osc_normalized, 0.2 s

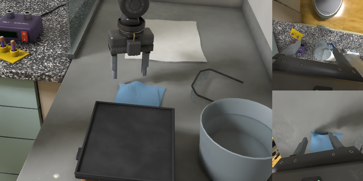R 436 -646 46, 0 0 -100, 39 -92 0, 71. L 449 -85 272, 0 0 -100, 0 100 0, 110. Camera -335 -761 557, 80 10 -59, 16 -99 5

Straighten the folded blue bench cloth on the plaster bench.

[-0.039, -0.092, 0.040, 0.003, -0.001, -0.189, -0.82, 0.000, 0.000, 0.000, 0.000, 0.000, 0.000, -1.00]
